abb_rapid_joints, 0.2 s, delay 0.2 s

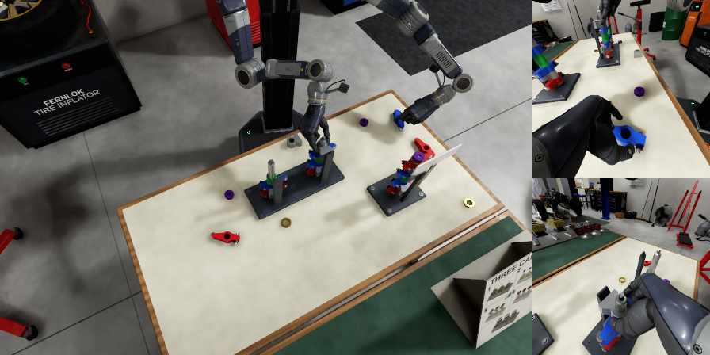R joints -23 36 -26 81 -27 -89 104, 567 47 189, 41 33 -85, 63 -78 0, 19, tips 15 23 124, 14 69 125, 7 45 63, -10 42 56, -22 42 51. L joints 73 57 -81 38 101 -95 -83, 361 438 41, -38 -27 -88, -58 82 0, 32, tips 15 -14 124, 15 -79 125, 7 -44 74, -10 -40 66, -21 -39 60. Torso joints 637. Base. Camera 1175 -197 1094, -49 4 -87, 12 99 -2
T_ROB_R: MoveAbsJ [-23.0,35.5,-25.7,80.7,-26.7,-89.1,103.9], vmax, fine, tool0;
T_ROB_R: g_MoveTo 19.1;
T_ROB_R: Set_thumb [14.7,22.9,124.2];
T_ROB_R: Set_index [14.5,68.8,125.2];
T_ROB_R: Set_middle [6.5,45.2,62.6];
T_ROB_R: Set_ring [-9.9,42.2,55.9];
T_ROB_R: Set_little [-21.9,41.9,50.7];
T_ROB_L: MoveAbsJ [73.3,57.3,-81.2,38.5,100.9,-94.6,-83.2], vmax, fine, tool0;
T_ROB_L: g_MoveTo 32.0;
T_ROB_L: Set_thumb [15.2,-14.3,124.2];
T_ROB_L: Set_index [14.7,-78.8,125.3];
T_ROB_L: Set_middle [6.7,-43.9,73.6];
T_ROB_L: Set_ring [-10.0,-40.1,66.2];
T_ROB_L: Set_little [-21.1,-38.8,59.7];
Set_torso [637.3];
Set_base [0.0,0.0,0.0];

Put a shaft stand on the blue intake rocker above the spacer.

T_ROB_R: MoveAbsJ [-23.3,36.8,-25.1,82.0,-26.2,-91.3,102.9], vmax, fine, tool0;
T_ROB_R: g_MoveTo 24.3;
T_ROB_R: Set_thumb [14.7,18.9,124.3];
T_ROB_R: Set_index [14.4,72.8,125.4];
T_ROB_R: Set_middle [6.5,44.3,63.1];
T_ROB_R: Set_ring [-10.1,42.4,55.8];
T_ROB_R: Set_little [-21.4,41.5,51.0];
T_ROB_L: MoveAbsJ [69.7,56.1,-80.9,32.6,100.0,-93.7,-87.5], vmax, fine, tool0;
T_ROB_L: g_MoveTo 20.6;
T_ROB_L: Set_thumb [14.8,-20.9,124.2];
T_ROB_L: Set_index [14.7,-69.7,125.3];
T_ROB_L: Set_middle [6.7,-43.9,73.4];
T_ROB_L: Set_little [-21.6,-38.6,59.7];
Set_base [0.2,0.0,0.0];
